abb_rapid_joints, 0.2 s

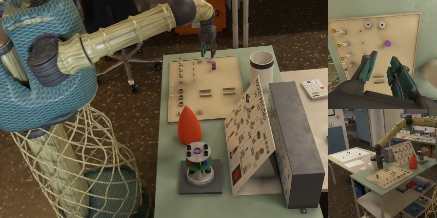R joints 101 -5 54 76 -68 -59 12, 743 230 146, -1 -1 -100, 86 -51 0, 38. Torso joints 795. Base. Camera 419 -1478 1349, 2 74 -67, 98 -14 -13
MoveAbsJ [100.9,-4.8,54.1,76.5,-67.5,-59.1,11.8], vmax, fine, tool0;
g_MoveTo 37.6;
Set_torso [795.5];
Set_base [0.0,0.0,0.0];

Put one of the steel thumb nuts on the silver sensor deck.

MoveAbsJ [97.1,-10.3,54.3,67.1,-66.6,-60.4,10.4], vmax, fine, tool0;
Set_torso [796.8];
Set_base [0.0,0.2,0.0];
